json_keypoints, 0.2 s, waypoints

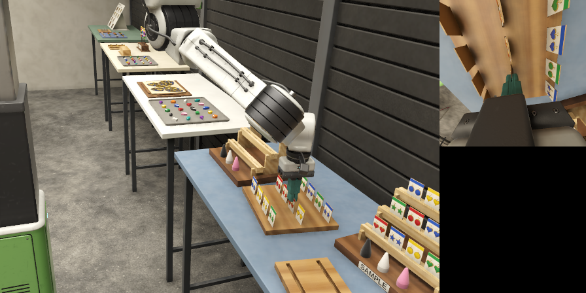R 679 -96 62, 0 0 -100, 99 -16 0, 1. Base. Camera 50 -1043 671, 35 86 -38, 93 -36 5
{"arm": {"points": [678.7, -95.8, 181.9, 668.8, -94.0, 61.9, 689.4, -97.3, 62.0]}, "base": [0.0, 0.0, 0.000]}

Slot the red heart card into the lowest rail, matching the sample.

{"arm": {"points": [680.2, -96.5, 191.9, 669.2, -94.0, 72.0, 689.0, -97.3, 71.8]}, "base": [0.4, -0.1, 0.000]}
